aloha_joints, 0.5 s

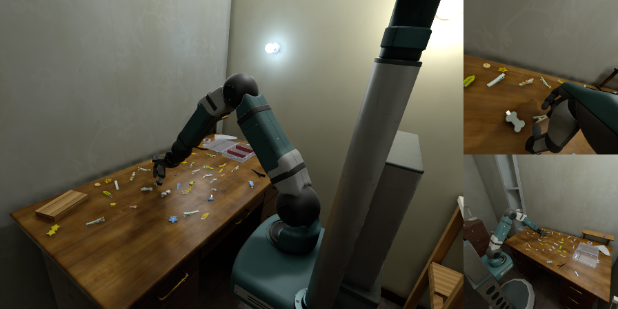R joints 8 35 106 -4 28, 673 -59 778, 18 26 -95, 86 -51 2, 23, tips 16 20 106, 17 72 108, 7 44 74. Torso joints 484. Base. Camera -67 573 1342, 47 -79 -41, -84 -54 8
[0.143, 0.618, 1.854, -0.063, 0.494, 0.24, 0.016, 0.020, 0.106, 0.017, 0.072, 0.108, 0.007, 0.044, 0.074, 0.484, 0.000, 0.000, 0.000]

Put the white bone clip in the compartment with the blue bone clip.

[0.084, 0.660, 1.900, -0.215, 0.693, 0.18, 0.017, 0.025, 0.106, 0.017, 0.068, 0.108, 0.007, 0.044, 0.075, 0.484, 0.000, 0.000, 0.000]
